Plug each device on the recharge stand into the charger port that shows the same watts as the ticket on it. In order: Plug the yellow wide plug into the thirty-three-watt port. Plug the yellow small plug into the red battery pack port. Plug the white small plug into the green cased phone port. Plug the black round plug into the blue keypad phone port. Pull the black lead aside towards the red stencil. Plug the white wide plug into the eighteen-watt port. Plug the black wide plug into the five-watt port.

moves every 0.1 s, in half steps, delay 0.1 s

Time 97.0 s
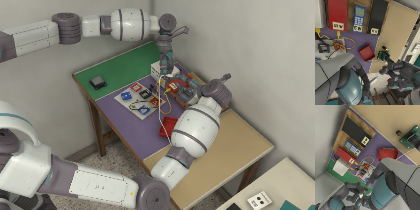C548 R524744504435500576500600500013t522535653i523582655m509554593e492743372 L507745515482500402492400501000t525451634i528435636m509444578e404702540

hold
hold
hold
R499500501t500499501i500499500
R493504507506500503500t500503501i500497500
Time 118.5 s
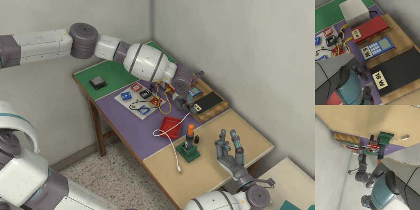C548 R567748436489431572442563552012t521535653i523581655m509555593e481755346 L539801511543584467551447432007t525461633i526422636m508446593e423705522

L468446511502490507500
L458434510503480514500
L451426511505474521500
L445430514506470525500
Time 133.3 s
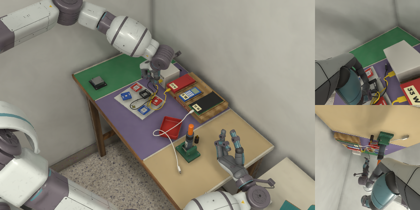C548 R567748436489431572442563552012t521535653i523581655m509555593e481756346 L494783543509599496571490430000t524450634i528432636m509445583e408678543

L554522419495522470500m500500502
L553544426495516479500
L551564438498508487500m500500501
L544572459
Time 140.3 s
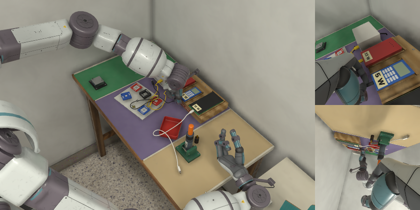C548 R567748436489431572442563552012t521535653i523581655m509555593e481756346 L525801529528595489558474423000t516446632i528434636m509444580e424694526

Lt511482489i504519488
L501498493t510484491i503516490m500500501
Lt510486492i503515491
Lt509490494i502511493m500501503
Lt506501498i500501497m500501506
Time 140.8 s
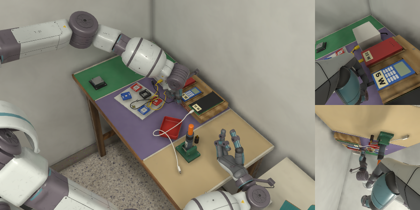C548 R567748436489431572442563552012t521535653i523581655m509555593e481756346 L525801529528595488558474423000t517446633i528434636m509444580e424694526

Lt504511500i499491499m500502510
Lt504513501i499489500m499501509
Lt505512500i499490500m500500503
Lt503506500i499496500m500499502
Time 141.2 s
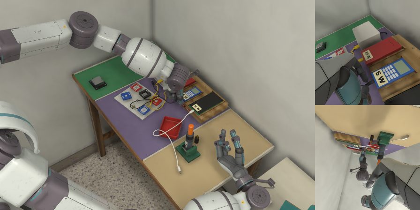C548 R567748436489431572442563552012t521535653i523581655m509555593e481756346 L525801528528595488558474423002t521458633i527424635m509447591e424694525

Lt502501500m500499502
hold
hold
L492482500
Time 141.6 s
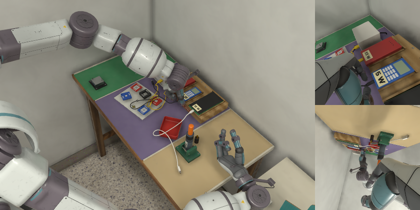C548 R567748436489431572442563552012t521535653i523581655m509555593e481756346 L525801528528595488558474423007t524462633i526422635m509446593e424694525

L483464500500498500500e488466522
L476450502500494500500
L469452501500490503500
L459456500497480506500
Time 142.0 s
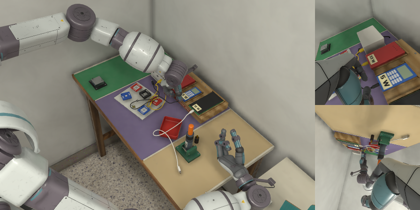C548 R567748436489431572442563552012t521535653i523581655m509555593e481755346 L521793529528595489560474424007t524461633i526422635m509445593e422688529

L458456498497470506500
L456454500499464507500
L455458498499464507500
L463466498497472506500
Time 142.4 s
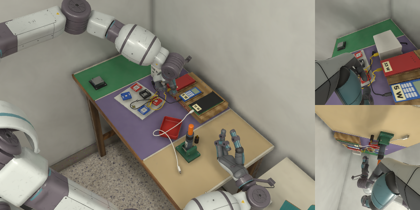C548 R567748436489431572442563552012t521535653i523581655m509555593e481755346 L512784529527596495576476439007t524461633i526422635m509445593e417683534

L476476499499482504500
L489488500500490503500
hold
L500500500
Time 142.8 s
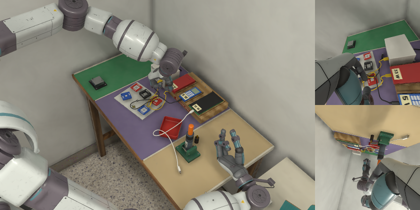C548 R567748436489431572442563552012t521535653i523581655m509555593e481755346 L507780529526597497583477449007t524461633i526422635m509445593e415680537

hold
Li500500501
Lt500504505i498495507
Lt500518516i496479517
Lt500535519i496461517
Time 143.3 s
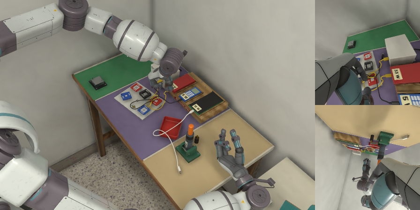C548 R567748436489431572442563552012t521535653i523581655m509555593e481755346 L507779529525597497583477449018t524468641i524413645m509445593e415680537

Lt499540513i498462509
Lt500531503i500473499
Lt498516498
Lt498508498i500497499
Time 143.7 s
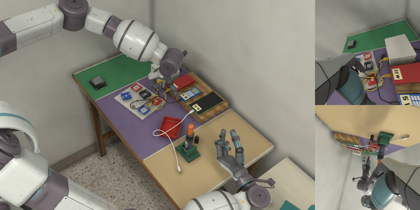C548 R567748436489431572442563552012t521535653i523581655m509555593e481755346 L508780528525597497583477449079t523510653i522374654m509445593e415681537

hold
Lt499495501i499502501
L499502504499494501500t500490501i500507501
L496502510499486501500t500488501i500510501
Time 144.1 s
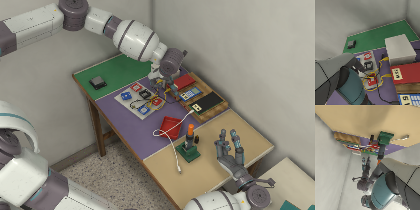C548 R567748436489431572442563552012t521535653i523581655m509555593e481755346 L507780529525597497583477449079t521510653i521375654m509445593e415681537

L495502517500478503500t500489500i500509500
L492502523500472506500t500490500i500509500
L494504524497466506500t500490500i500510500
L492504526499464504500t500490500i500510500
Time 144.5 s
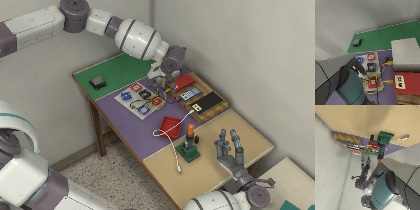C548 R567748436489431572442563552012t521535653i523581655m509555593e481755346 L506780533522597501592479468055t522494653i521390655m509445593e416683535

L491504527500464506500t500489500i500511500
L491504527500464506500t500490500i500510500
L492504526499464504500t500490500i500511500
L491504527499464504500t500491500i501510500
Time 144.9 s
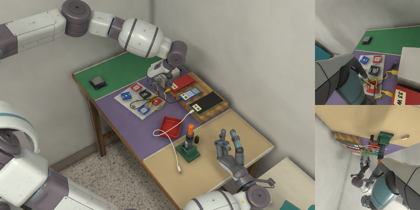C548 R567748436489431572442563552012t521535653i523581655m509555593e481755346 L504781538518598506598482490038t522482653i521402655m509445593e417686534

L491506527499464507500t500491500i501511500
L491506527499464507500t500491500i501511500
L494510527500466506500t500490500i501511500
L494516524500468503500t500490500i501510500
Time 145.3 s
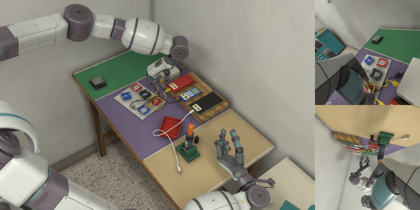C548 R567748436489431572442563552012t521535653i523581655m509555593e481756346 L502782544512599509598486517020t521471653i523416655m509445593e419689531

L493528516500478503500t500490500i501505500
L497534509501490501500t500496500i501504500
L501526501500498500500t500496500i500502500
L500512500t500498499i500504499
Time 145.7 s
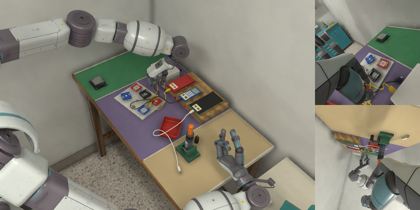C548 R567748436489431572442563552012t521535653i523581655m509555593e481756346 L501788547509599510595488530006t522461654i524424655m509445593e421694528

Lt500499500i500501500
Lt500499500i500499500
hold
hold
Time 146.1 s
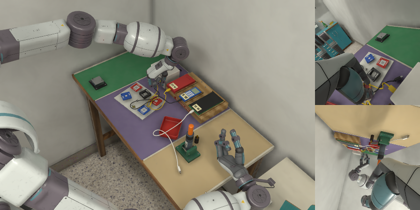C548 R567748436489431572442563552012t521535653i523581655m509555593e481755346 L501789547509599510595488530004t522460653i524425655m509445593e421695528

L500514506
L499530510
L497540511
L499538510
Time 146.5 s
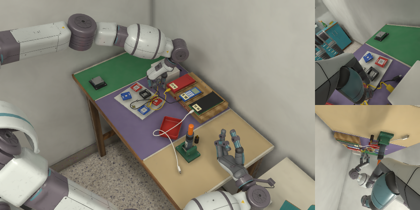C548 R567748436489431572442563552012t521535653i523581655m509555593e481755346 L500793549509599510595488530003t522459653i524424655m509445593e422697526

L499534507
L500532503
L499528501
L499524499
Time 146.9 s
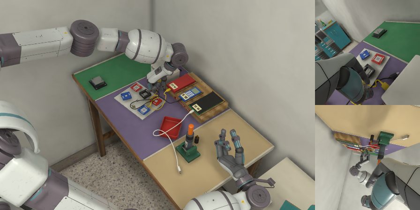C548 R567748436489431572442563552012t521535653i523581655m509555593e481756346 L500800550509599510595488530003t522459653i524424655m509445593e424702522

L500514500
hold
hold
hold
Lt500498500i500501500
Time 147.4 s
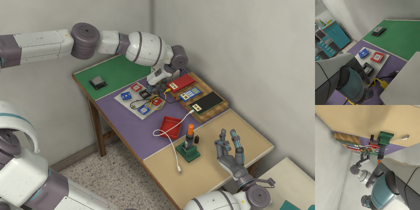C548 R567748436489431572442563552012t521535653i523581655m509555593e481755346 L500802550509599510595488530003t522459653i524424655m509445593e425704520

Lt499495500i500504500
hold
Lt500495500i501504500
Lt500495500i500504500
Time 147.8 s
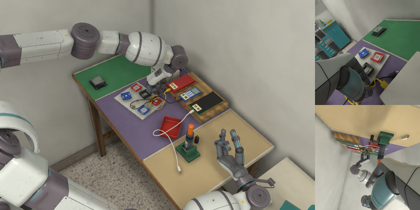C548 R567748436489431572442563552012t521535653i523581655m509555593e481755346 L500802550509599510595488530000t521455653i524428655m509445593e425704520

Lt500495500i500504500
Lt500495500i501505500
Lt500494500i501506500
Lt500493499i501506499
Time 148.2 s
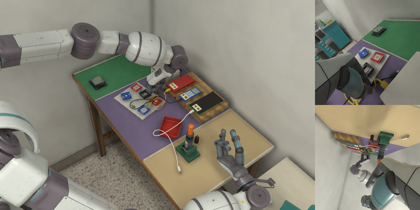C548 R567748436489431572442563552012t521535653i523581655m509555593e481755346 L500802550509599510595488530000t521451654i525431656m509445593e425704520

Li501507498
hold
Lt501488496i502512497m500500497
Lt502482494i503517494m500501496
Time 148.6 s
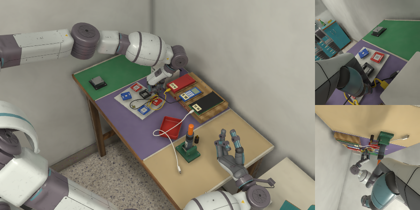C548 R567748436489431572442563552012t521535653i523581655m509555593e481755346 L500802550509599510595488530000t521450655i525431656m509445593e425704521

Lt502481493i503518494m500500496
Lt501481493m500500496
Lm500500496
Lm500500496
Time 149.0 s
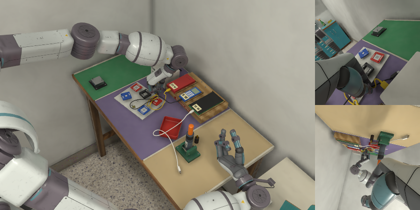C548 R567748436489431572442563552012t521535653i523581655m509555593e481755346 L500802550509599510595488530000t522451655i525433656m509445587e425704521

Lm500500496
Lm500500496
Lt501480493i502518493m500500496
L496490496500498500500t501479492i502519493
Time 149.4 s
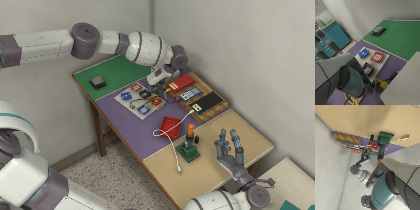C548 R567748436489431572442563552012t521535653i523581655m509555593e481755346 L500802550509599510595488530000t522451655i525433656m509445582e425704521

L489480495m500499498
L477476492501496499500
L467480491500492497500t502478492m500499499
L459480497500492497500
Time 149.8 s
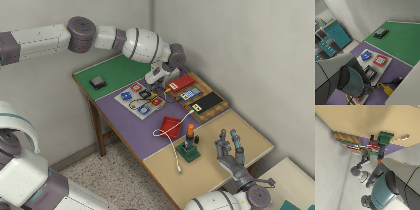C548 R567748436489431572442563552012t521535653i523581655m509555593e481755346 L496798548510599512594487533000t521451654i525433656m509444579e418700530

L456478508499494499500
L454476517499496499500
L454478523
L458480524499498499500
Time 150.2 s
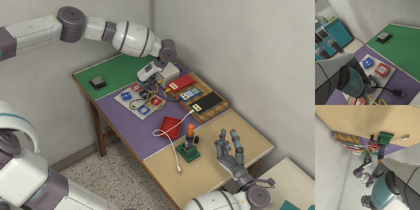C548 R567748436489431572442563552012t521535653i523581655m509555593e481755346 L488794551511599512592485536000t521451654i525433656m509444579e409696539

L465482519
L479490510
L494496503500500500500
hold
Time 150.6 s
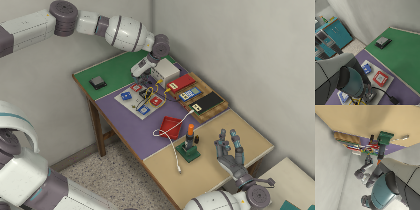C548 R567748436489431572442563552012t521535653i523581655m509555593e481755346 L482791554512599512592484536000t521451654i525433656m509444579e401693545

hold
L499498501
L495488511
L492478520
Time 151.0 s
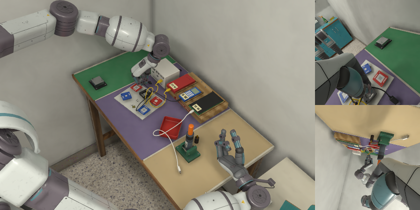C548 R567748436489431572442563552012t521535653i523581655m509555593e481756346 L482791554512599512592485536000t521451654i525433656m509444579e401693545

L492470526e493476510
L491470527
L490472531
L487480534500502500500
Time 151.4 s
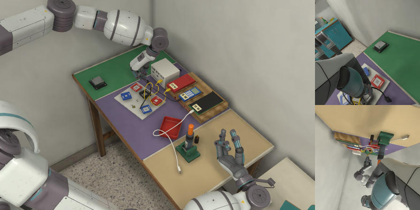C548 R567748436489431572442563552012t521535653i523581655m509555593e481756346 L480784559512599512592484536000t521451654i525433656m509444579e399689547

L487488537501504501500
L487494540501506501500
L486500541500506500500
L484502540500506500500
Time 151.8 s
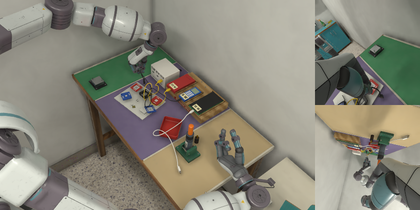C548 R567748436489431572442563552012t521535653i523581655m509555593e481756346 L477782567512599512593485533000t522451654i525433656m509444579e397687549

L487502537
L490500531500504500500
L493500519
hold
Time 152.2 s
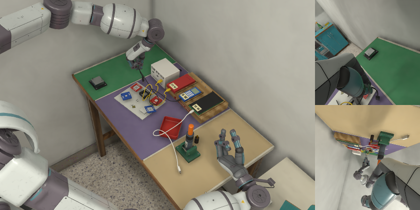C548 R567748436489431572442563552012t521535653i523581655m509555593e481756346 L474783575512599511594485530000t522451654i525433656m509444579e395687550

hold
hold
L503492503501506501500
L506484505500514503500
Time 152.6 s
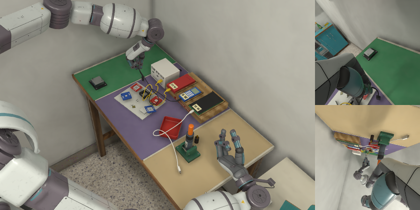C548 R567748436489431572442563552012t521535653i523581655m509555593e481756346 L474783575512599511594485530000t522451654i525433656m509444579e395687550

L507480507499518504500
L506480508499518507500
L506484508500518506500
L506486508500520506500
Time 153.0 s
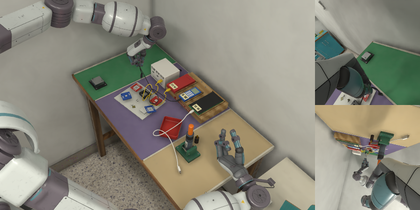C548 R567748436489431572442563552012t521535653i523581655m509555593e481756346 L476778577510599509598489516000t522451654i525433656m509444579e398685549

L506492508500522506500
L509496508502524504500
L509498508502526504500
L507500510502526504500
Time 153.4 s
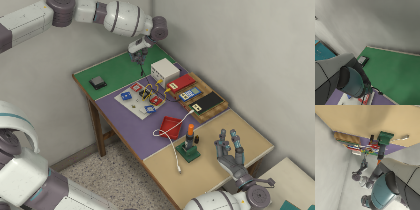C548 R567748436489431572442563552012t521535653i523581655m509555593e481756346 L477777578508599508600492501000t522451654i525433656m509444579e399683548

L507500510502526504500
L506500508502524504500
L506500508502524504500
L507500510502526504500
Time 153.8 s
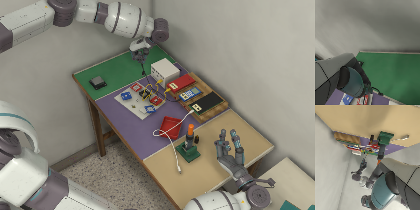C548 R567748436489431572442563552012t521535653i523581655m509555593e481756346 L479777580506600507598496480000t522451654i525433656m509444579e401682547

L507500510502526504500
L507498510503526503500
L507500507501524501500
L507500507500524503500
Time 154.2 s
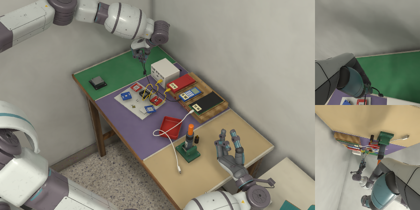C548 R567748436489431572442563552012t521535653i523581655m509555593e481756346 L480777582504600507593498464000t522451654i525433656m509444579e401681547

L506500508502522504500
L504500507500518503500
L503500503
hold
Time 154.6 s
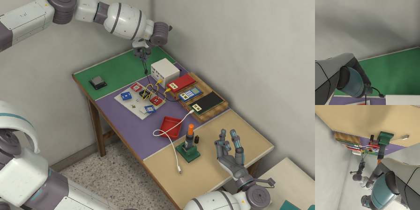C548 R567748436489431572442563552012t521535653i523581655m509555593e481756346 L481777583503600506587500451000t522451654i525433656m509444579e401680547

hold
hold
hold
hold
